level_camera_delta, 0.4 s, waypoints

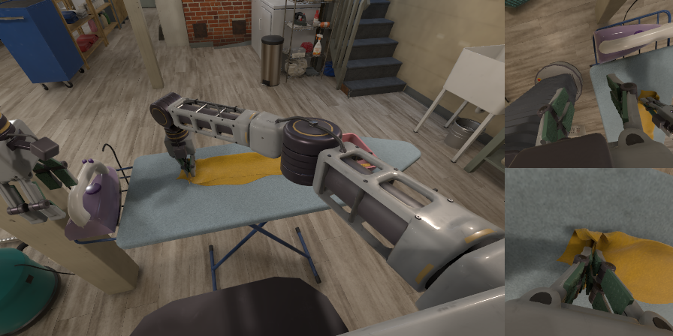R -214 540 530, 5 100 0, 99 -5 14, 3. L -381 337 254, 0 100 1, -26 -1 97, 70. Camera 1447, 0 71 70, 100 0 0

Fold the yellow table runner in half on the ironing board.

R500502500500500500497 L500500500
